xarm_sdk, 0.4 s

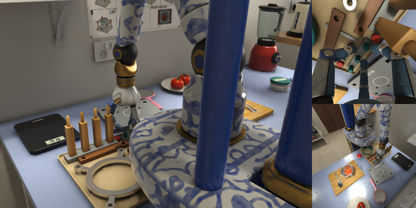R 396 6 61, 1 0 -100, 100 -6 1, 34, tips 0 -25 147, 22 13 147, -21 12 146. Base. Camera -299 485 526, 69 -60 -42, -65 -76 1
arm.set_servo_cartesian([396.2, 5.7, 60.5, 179.7, -0.3, 86.8])
arm.set_gripper_position(203)
arm.move_thumb(0.0, -25.1, 146.6)
arm.move_index(21.7, 12.5, 146.5)
arm.move_middle(-21.5, 12.2, 146.3)
base.move(0.0, 0.0, 0.0)

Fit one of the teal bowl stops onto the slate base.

arm.set_servo_cartesian([399.1, 8.7, 55.2, 179.7, -0.3, 86.9])
arm.set_gripper_position(205)
arm.move_thumb(0.0, -25.4, 146.9)
arm.move_index(22.1, 12.6, 146.7)
arm.move_middle(-21.3, 12.6, 146.4)
base.move(-0.2, -0.1, 0.0)
